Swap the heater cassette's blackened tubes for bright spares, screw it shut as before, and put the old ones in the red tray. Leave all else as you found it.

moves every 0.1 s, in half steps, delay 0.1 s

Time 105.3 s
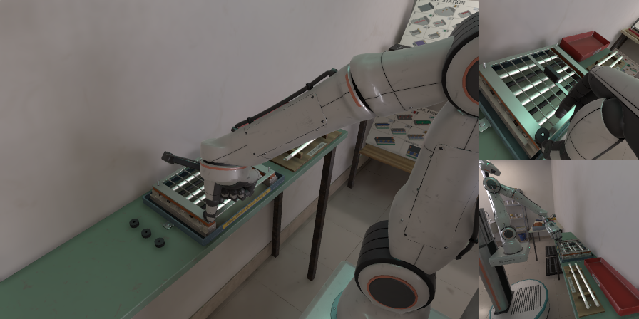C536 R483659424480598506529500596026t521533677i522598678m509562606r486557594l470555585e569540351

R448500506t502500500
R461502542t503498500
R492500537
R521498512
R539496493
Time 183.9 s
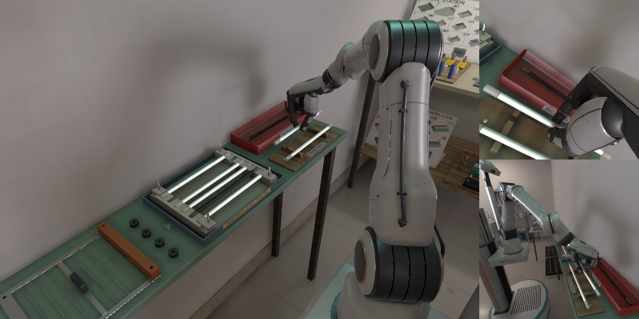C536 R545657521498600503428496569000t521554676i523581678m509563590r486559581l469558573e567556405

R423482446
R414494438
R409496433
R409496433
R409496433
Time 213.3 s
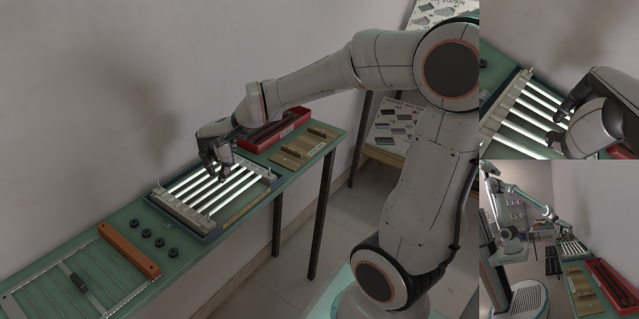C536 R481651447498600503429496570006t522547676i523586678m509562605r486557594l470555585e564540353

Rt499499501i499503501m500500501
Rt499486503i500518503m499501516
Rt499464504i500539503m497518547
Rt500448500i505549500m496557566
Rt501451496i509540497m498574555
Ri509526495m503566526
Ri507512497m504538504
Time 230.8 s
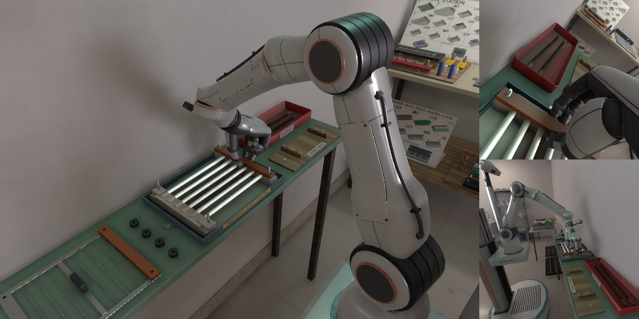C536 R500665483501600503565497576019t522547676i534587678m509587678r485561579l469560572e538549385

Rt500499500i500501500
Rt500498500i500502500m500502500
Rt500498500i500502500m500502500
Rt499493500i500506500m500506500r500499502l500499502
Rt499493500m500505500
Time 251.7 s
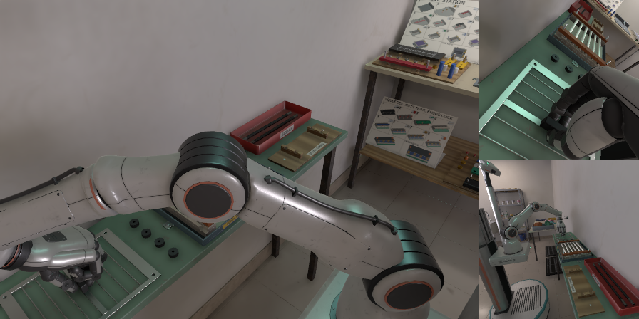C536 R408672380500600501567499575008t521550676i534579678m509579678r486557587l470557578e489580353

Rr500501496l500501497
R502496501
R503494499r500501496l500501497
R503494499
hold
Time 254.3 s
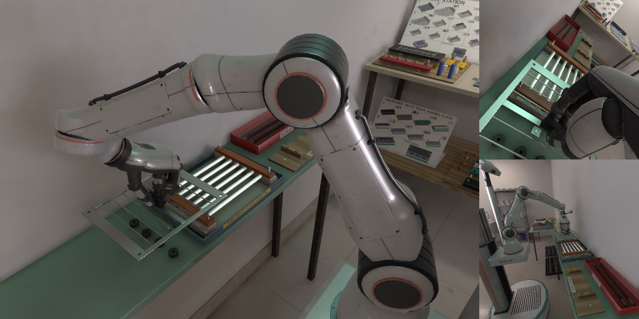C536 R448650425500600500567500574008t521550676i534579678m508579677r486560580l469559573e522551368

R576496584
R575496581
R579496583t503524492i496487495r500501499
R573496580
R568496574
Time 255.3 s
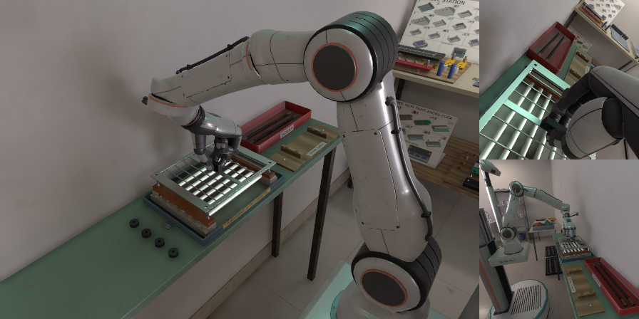C536 R479652461500600501567499574008t521550676i533579678m508579677r486561579l469559572e536547375

hold
hold
R502500501
R501504503497496501500
R500506504497492501500
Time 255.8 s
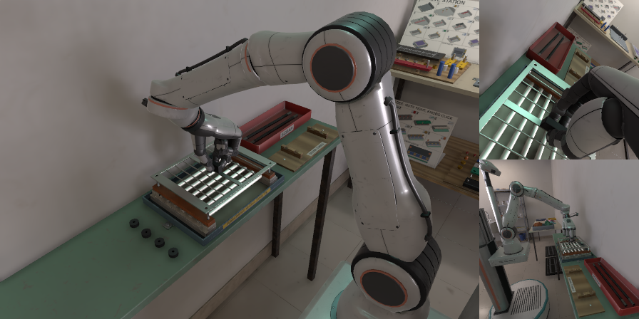C536 R479652461501600501568499574008t521550676i533579678m508579677r486561579l469559572e535547375

R501506503
R503504499
R503502499499502502500
hold
R501498498500504500500
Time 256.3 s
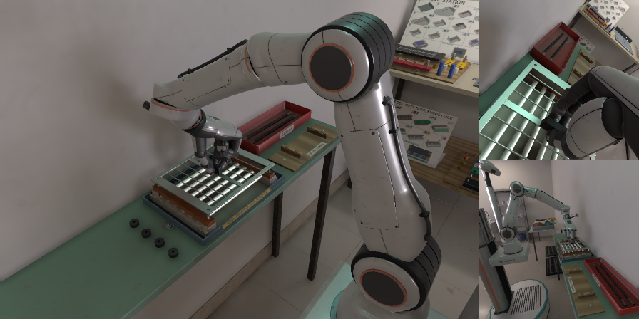C536 R479655461500600500565500576008t521550676i533579678m508579677r486561579l469559572e535547376

hold
R501498498500504500500
R503498499
hold
R503500499500498500500
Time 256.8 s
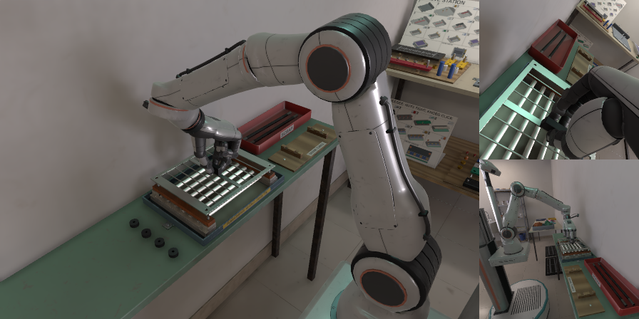C536 R479655461500600500568500574008t521550676i533579678m508579677r486561579l469559572e534548376

R501500498504498500500
R501500498507498500500
R499500497
R500500496
R503500495
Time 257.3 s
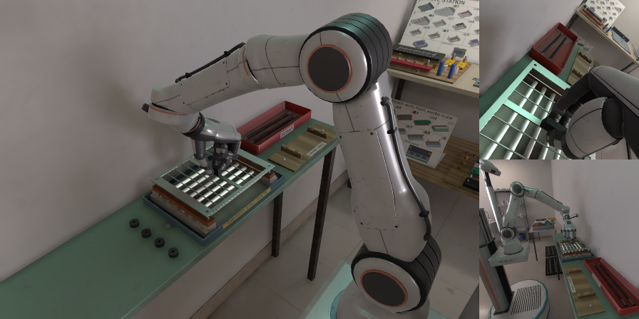C536 R479655461501600503566498575008t521550676i533579678m508579677r486561579l469559572e534547376

R506500494
R508500498
R506500501
R504498505
R502498504
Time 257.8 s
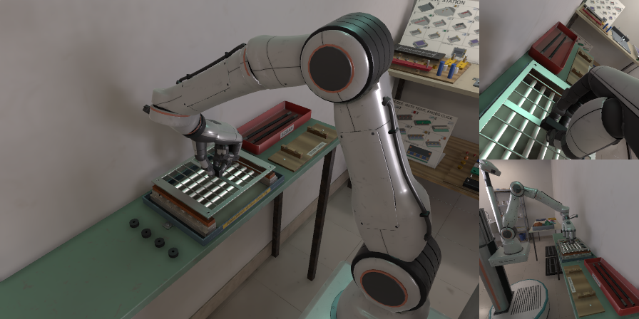C536 R480656461501600503566498575008t521550676i533579678m508579677r486561579l469559572e535547375

R500500500
hold
R501500498
R501498498
hold
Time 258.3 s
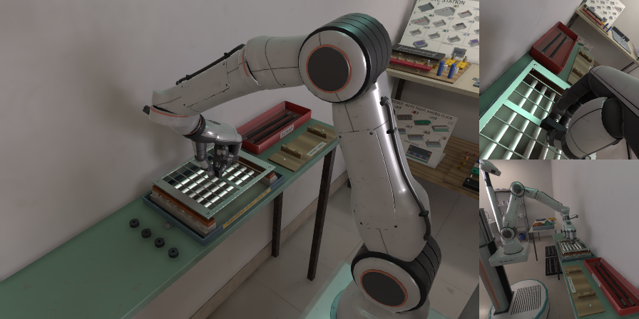C536 R479657461501600503566498575008t521550676i533579678m508579677r486561579l469559572e534548376

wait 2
R503500499
R503504499
R503506499
R501506498
R502506497
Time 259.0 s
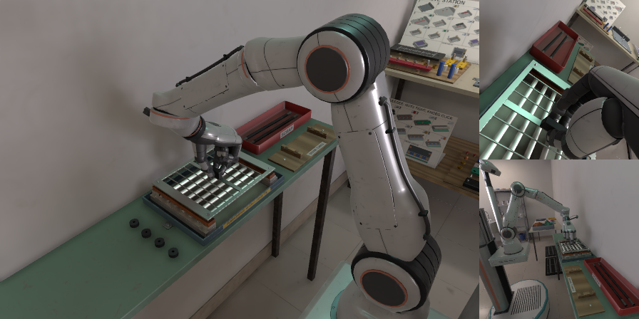C536 R479658461501600503566498575008t521550676i533579678m508579677r486561579l469559572e534548376

R501504498
R501502498
R500502500
R504500498
R505500499
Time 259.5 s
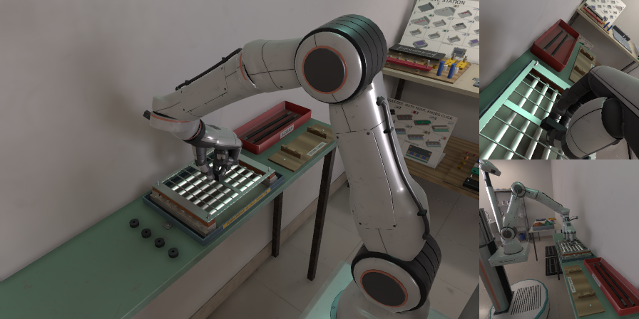C536 R479660461501600503566498575008t521550676i533579678m508579677r486561579l469559572e533548377

R504500500
R501500503
R500498500t502524492m500490496
R500500496
R502500497
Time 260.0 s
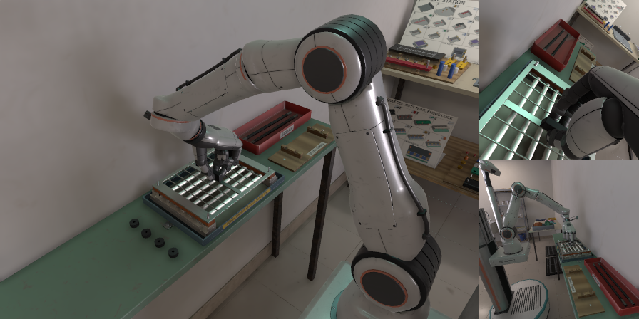C536 R479660461501600503566498575008t521550676i533579678m508579677r486561579l469559572e533548377

hold
hold
R503498499
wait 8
Rt501516495i499491497m499493497
Rt500504499i500498499m500498499
Rt500499500i500501500m500501500
Rt500499500i499502500m500502500
Rt500498500i499502500m500502500
Rt500498500i500502500m500502500
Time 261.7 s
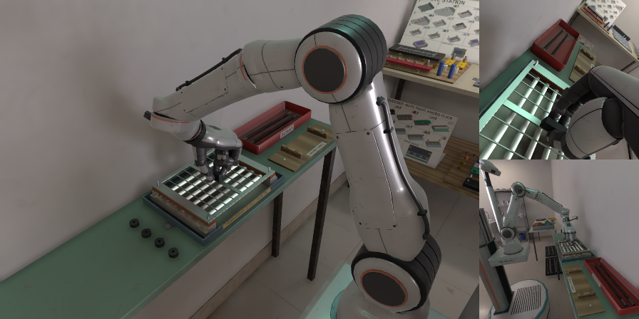C536 R479660461501600503566498575012t521548677i533581678m509581678r486561579l469559572e533548377

Rt500493500i500508500m500508500r500499502l500499502
Rt500491500i501511500m500511500r500496505l500499505
Rt500494500r500497508l501498504
Rr500499505l501498508
Rr500500503l501499505
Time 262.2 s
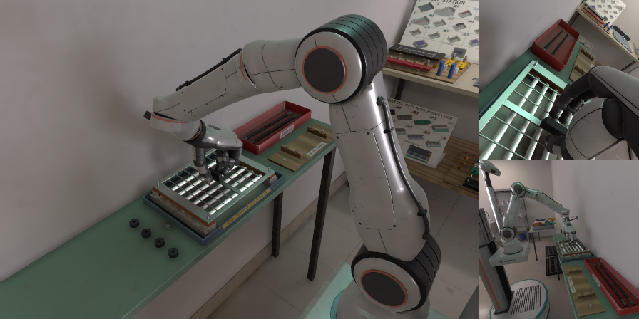C536 R479660461501600503566498575031t521540676i533592678m509593678r486557586l469558577e533548377

Rr500500503l500500504
R503496499t501499500l500500502
R503490499r500500503l501500502
R503478499r500500503
R502462501r500500503l501499502
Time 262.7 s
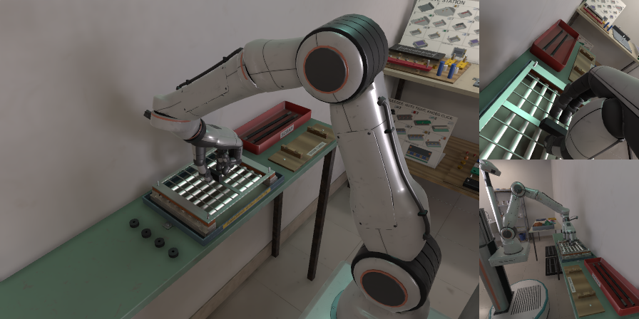C536 R479659461501600503566498575032t522539676i534593678m509593678r486557590l469557583e534548376

R500454500t500501500r500500503
R501464498
R503476499
R503488499
hold
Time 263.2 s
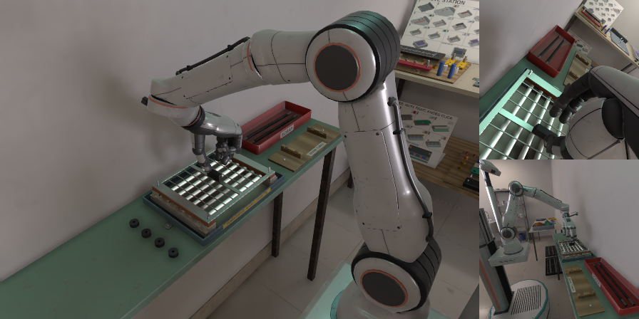C536 R479650461500600503566498575032t522540676i534593678m509593678r486557593l470556584e536546374

hold
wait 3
R500500500
hold
R501500498
hold
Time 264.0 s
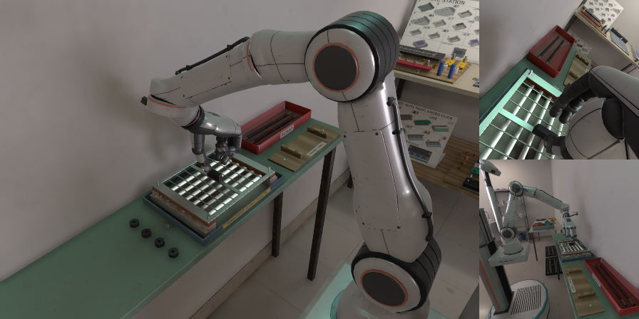C536 R479651461501600503566498575032t522540676i534593678m509593678r486557593l470556584e536547374

hold
Rt499499500i500501500
Rt499491502i499511502m499493495
Rt499473503i496530503m498475475
Rt500456501i492545500m499468449
Rt501455497i493541496m501478440
Rt501469496i492526495m502494455
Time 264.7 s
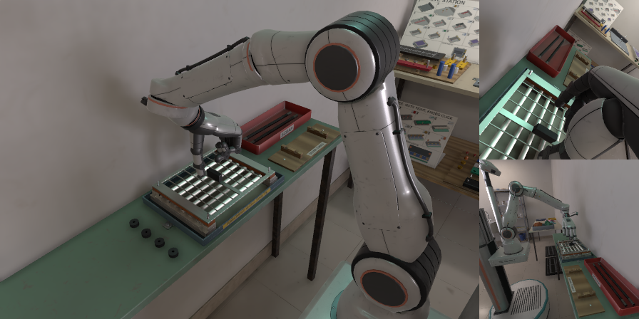C536 R479651461501600503566498575069t521507679i528630681m507563639r486557593l470556584e536546374

Rm501501478
hold
Rm500500498
R500498496t500503501i500497501
R496498486502496501500t500509501i500492501
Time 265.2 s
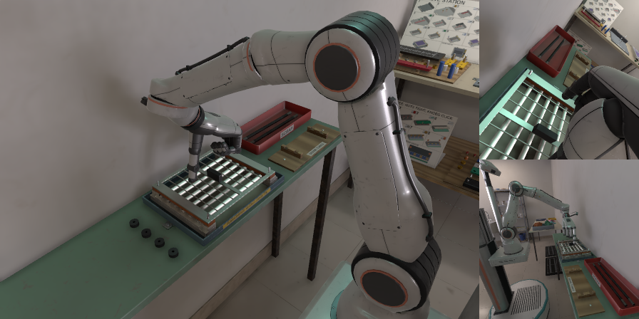C536 R479651461501600503566498575099t522485675i522648676m509562606r486557593l470556584e536546374

R491498472501494503500t500514501i500489501
R484498449501490505500t500513500i499489500
R478498431501488505500t499511500i499488500
R476498423503486506500t499512500i499486500
R472500421503484506500t500514500i500486500
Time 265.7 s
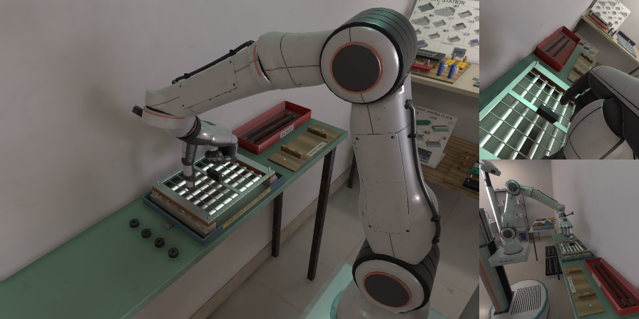C536 R475651449497600504560498580072t521503677i521631678m509562606r486557593l470556584e540544369

R473498424501484505500t500512500i500487500
R471498423500484507500t500511500i500487500
R474500422500486507500t500510500i500487500
R474500422500486507500t500510500i500488500
R471498423500484507500t500509500i500488500
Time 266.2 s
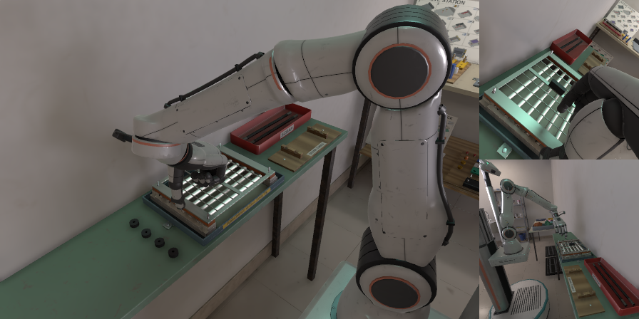C536 R466651428490599507548498588043t521521677i521609678m509562606r486557593l470556584e546542361

R473498424500484507500t500509500i500495500
R474500422500484507500t500510500i500495500
R475504425499484506500t501500500i500498500
R474510429500482507500t501506499i501490499m500500497r500500498l500500498
R478524438500484507500t500502500i500498500m499500500r500500501l501500500
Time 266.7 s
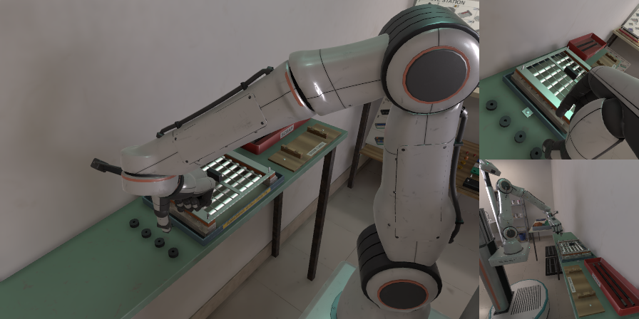C536 R458651407483598507535499594029t521531677i521600678m509562606r486557593l470556584e551541356

R484544451500490504500t500508499i500495499m500500499r500500499l500500499
R489556468t499499500i499502500m500500502r500500501l500500501
R495548485t500499500i500502500r500500501l500500501
R500532496t500498501
Ri500501501
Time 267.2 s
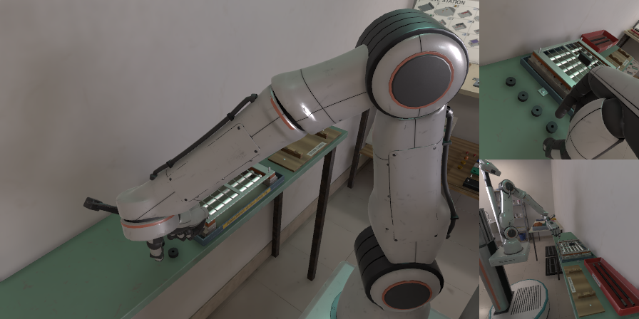C536 R454663397481598507529498596024t521534676i522598678m509562605r486557594l470555585e546542355

R503502502
hold
hold
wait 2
R503502506
R507508516
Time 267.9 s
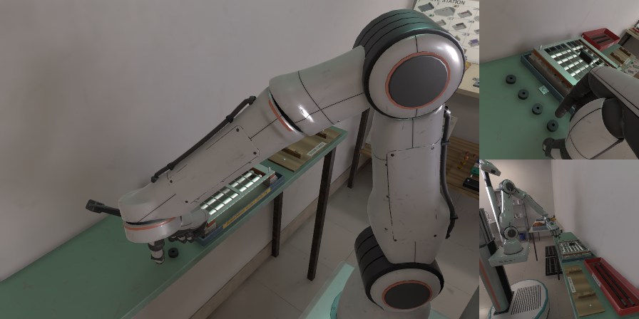C536 R455664397480598507529499596024t521534677i522599679m509562606r486557594l470555585e545542355

R511516525
R512522528
R509528519
R507530509
R503526502500500500500
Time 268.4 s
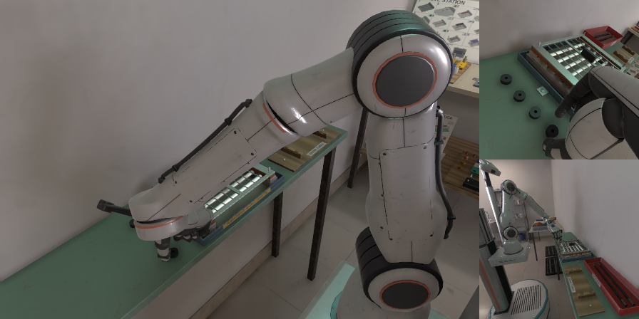C536 R456670403480598506529500596024t521534677i522599679m509562606r486557594l470555585e543542356

R502518501
R503510499
hold
hold
R502500501t499504500i499496500
Rt499506500i499494500
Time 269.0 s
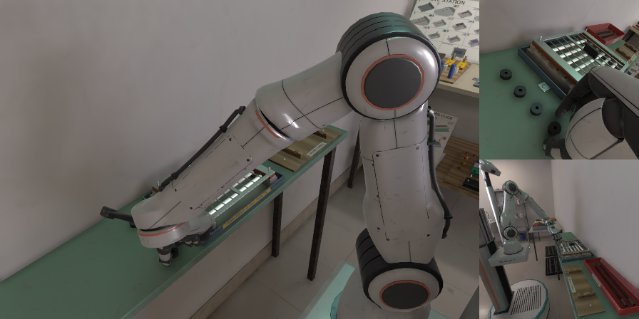C536 R457673403480598506529500596024t522535677i522599679m509562606r486557594l470555585e540543357

Ri500493500
Rt500506499i500492499
Rt500506499i500493499
Rt500505500i500493500
hold
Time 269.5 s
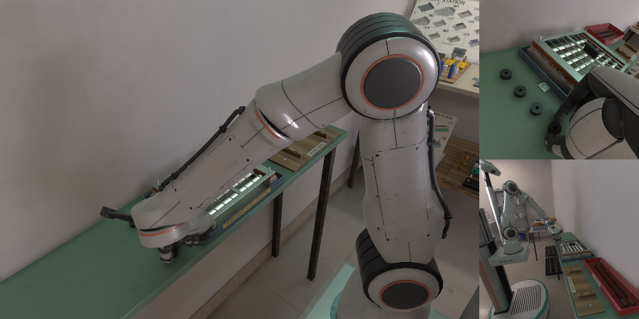C536 R456673403480598506529500596011t521543676i522588678m509562606r486557594l470555585e540543357

Rt500503500i501495500
Rt500502499
Rt500508497i501492497m500500497r500500497l501500497
Rt501514496i502487495m500499495r500500496l501500496
Rt501515496i502486495r500500496
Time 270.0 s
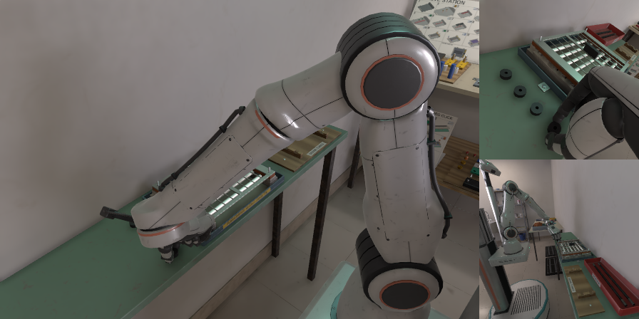C536 R457673403480598506529500596007t521544676i522584678m509562604r486557592l470556583e540543357

Rt501513497i502489497m500500495r500500496l501501496
Rt501508498i501494498m500500495r500500496l501501496
Rt501506499i501495499r500500496
Rm500500496r500501496l500501497
Rm500500496r499501496l500501497
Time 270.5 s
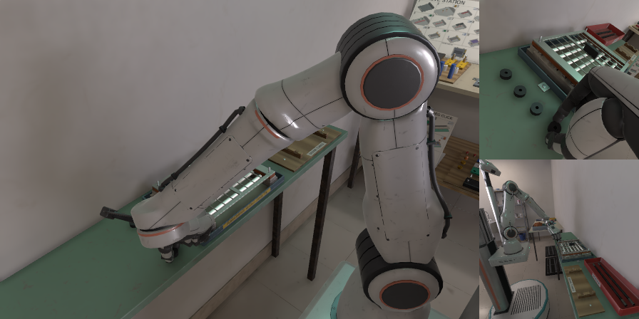C536 R457673403480598506529500596007t521545676i523585678m509561597r486557586l470557578e540543357

R502498501m500500496r499501496l500501497
R502488501m500501496r499501497l500501497
R502474501
R503452502m500502498r500502499l500501499
R507438504
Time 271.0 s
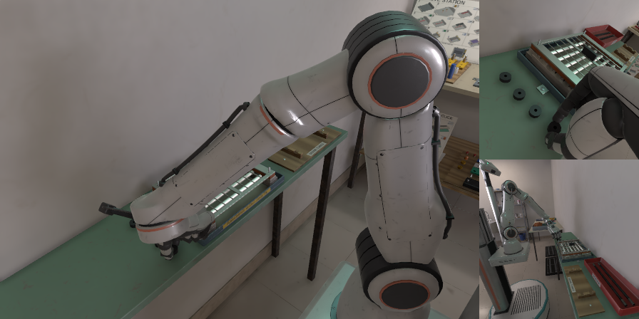C536 R457670403481598506529500596008t522545677i523585678m509563592r486558581l469558574e542542357

R514434508t501507498i500493498m500501499r500502499
R522434513t501508498i501491497m500500499l500500499
R536442521t501510497i501490497r499502498
R551452532t501511497i502489496m500500499
R570470543t502513496i502488496
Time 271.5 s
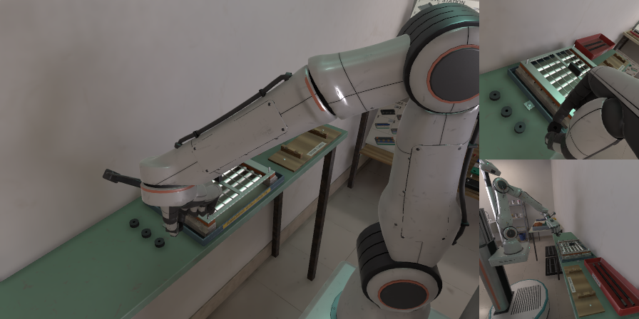C536 R463653407480598506529500596008t522545676i522585678m509564590r486561580l469559573e557540355

R583486549t502514496i502486495m500500499
R583498549i502486496
R572506543t501514496
R547516527
R521522512
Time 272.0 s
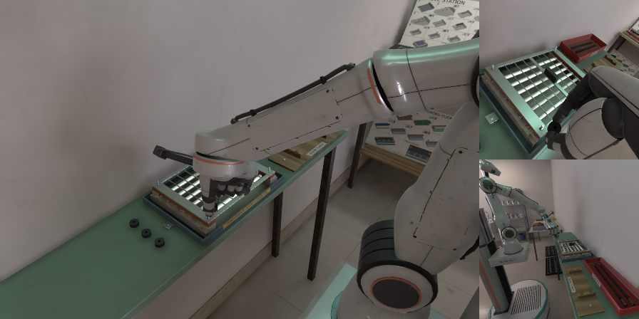C536 R483651418480598505528501596007t522546676i522585678m510564589r485561580l468559572e575541350

R505518503
Rt501511497i502488496
Rt501507499i501493498l501501500
Rt500505499i500494498
Rl501500500
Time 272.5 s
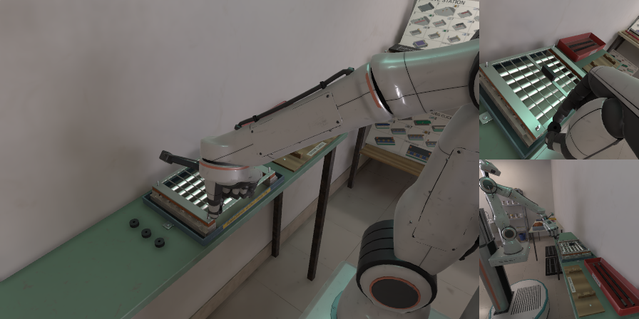C536 R484654419481598506529500596008t522545677i523584678m510564589r485561580l469559572e574541350

Rm500500501
R499498502t501507498r500500501l501499501
R498500503
hold
hold
hold
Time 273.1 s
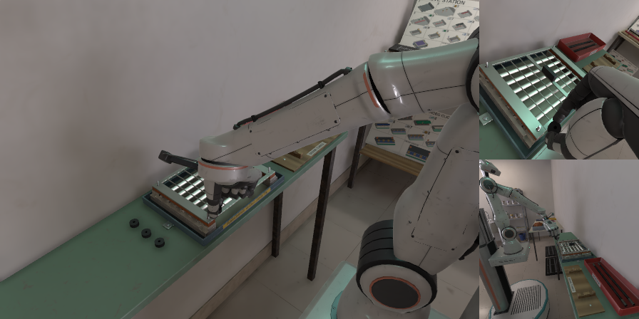C536 R483654420481598506529500596008t522545676i522585678m510564590r485561581l469559573e574541350

R495500501
R486502504
R477504507
R473506510
R480508507
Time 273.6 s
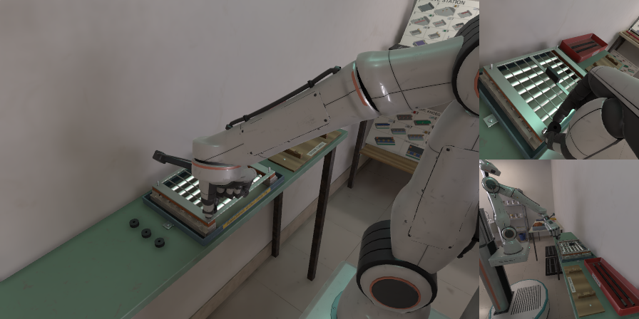C536 R480655421481598506529500596008t522545676i522585678m510564590r485561581l469559573e570540351

R491508504
R498504503
R499500502501500503500
hold
R501500498
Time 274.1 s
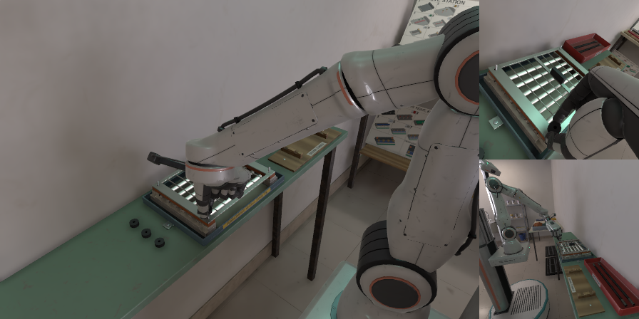C536 R477656421480598506529500596008t522545676i522585678m510564590r485561581l469559573e566540353

R501500498
R504500498
hold
R504500500
R502502504
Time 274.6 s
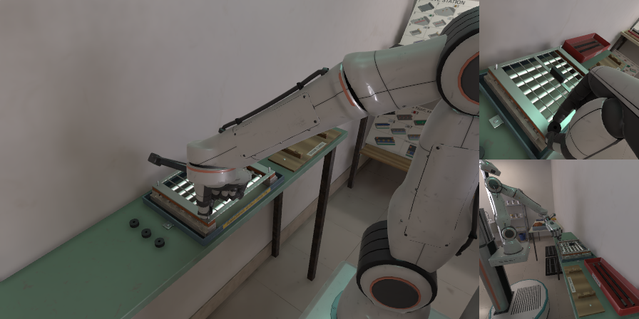C536 R477657421480598507529500596008t522545676i522585678m510564590r485561581l469559573e567540353

hold
hold
R500502500t500506498
hold
hold
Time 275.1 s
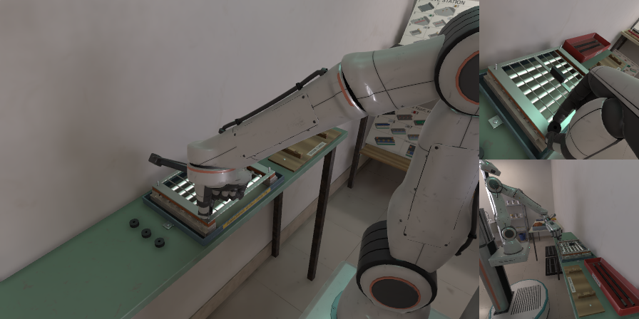C536 R477657421480598506529500596008t522545676i522585678m510564590r485561581l469559573e566540353

hold
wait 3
R503498499
hold
hold
R500500500
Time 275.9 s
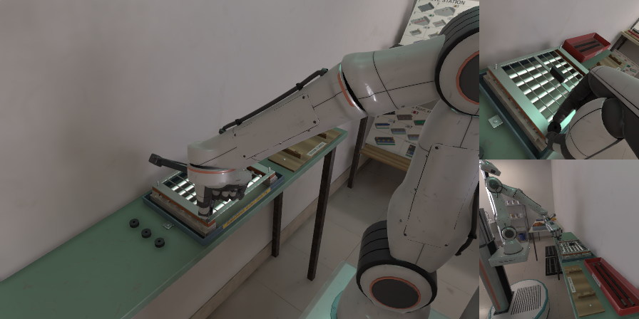C536 R478657421480598506529500596008t522545676i522585678m510564590r485561581l469559573e566540353

hold
R502502501
R502506501
R503508499
R503508499
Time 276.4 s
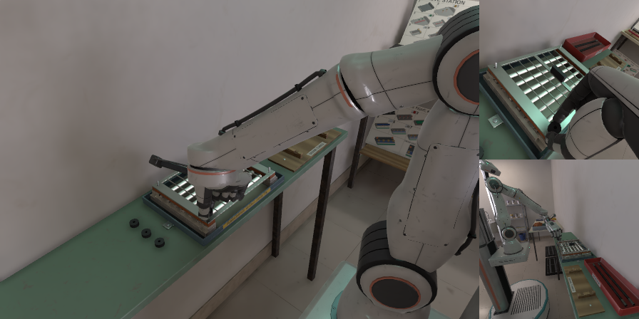C536 R478658421480598506529500596008t522545676i522585678m510564590r485561581l469559573e566540353

R502506501t500503499i501497499
R502504501t499500500i500500501
Rt500499500i500501500
Rt500499500i499502500
Rt500498500i499502499
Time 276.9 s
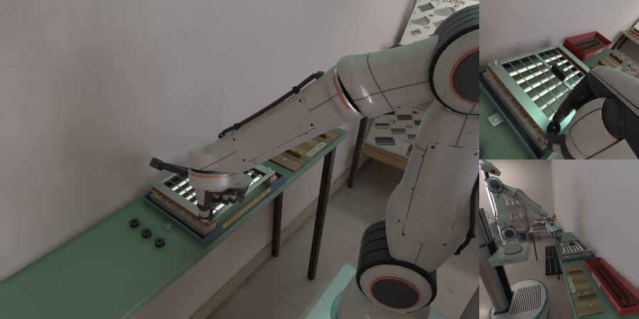C536 R478659421480598507529500596010t522543676i522586679m510564590r485561581l469559573e565540353

Rt500497500i499503500
Rt500491500i500510500m500500503r500499502l500499502
Ri500510500m499498509r500497508l501496504
Rt500495501i500508500m499500507r500497508l501498507
Rm500500504r500499504l501499504
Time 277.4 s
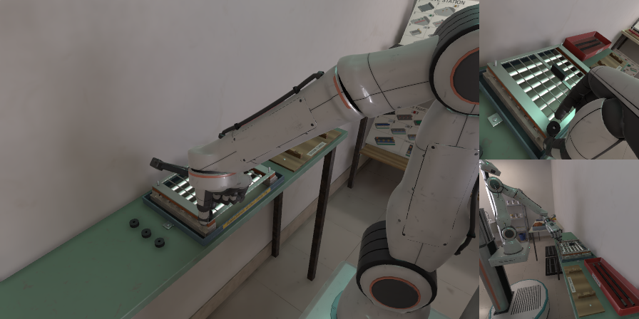C536 R478659421480598507529500596023t522535676i522596678m509562596r486559585l469556576e565540353

Rm500498506r500500503l501500503
Rm500498506r500500503l500500502
R515498506
R540496519m500501503r500500503l500500502
R540494523l501500502
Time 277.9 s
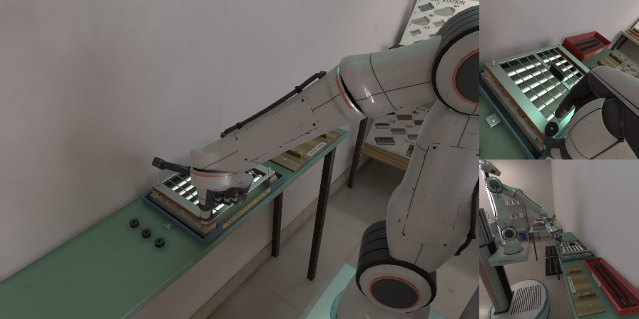C536 R480659422480598506529500596024t522535677i522598678m509561603r486558591l469556581e566540353

R508496518m500501502r500499502l501500502
R478498515500500500500r500499502l501500502
R460500513
R455500513t506502500
R458500512t510506499l500500501
